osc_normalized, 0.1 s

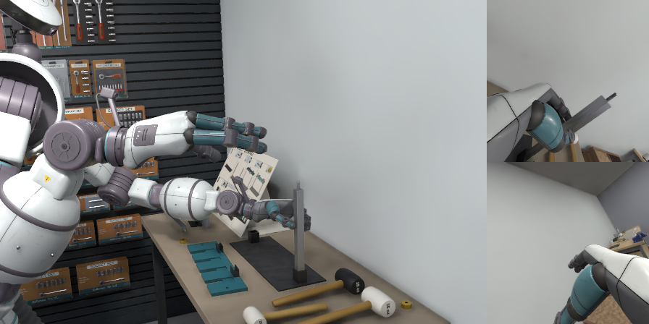R 398 -667 532, 94 9 -34, 21 -92 34, 119, tips 21 -14 152, 30 130 154, 6 130 155. L 768 -171 183, 2 -99 -17, -100 -2 1, 16, tips 20 -40 153, 29 -76 155, 6 -77 154. Base. Camera 114 -1455 693, 35 91 -22, 93 -37 -4

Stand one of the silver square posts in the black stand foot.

[0.000, 0.000, 0.000, 0.000, 0.000, 0.000, -1.00, 0.000, 0.000, 0.000, 0.000, 0.000, 0.000, 0.000, 0.000, 0.000, -0.004, -0.002, -0.016, 0.000, 0.000, 0.000, 0.98, 0.000, 0.000, 0.000, 0.000, 0.000, 0.000, 0.000, 0.000, 0.000, 0.000, 0.000, 0.000]
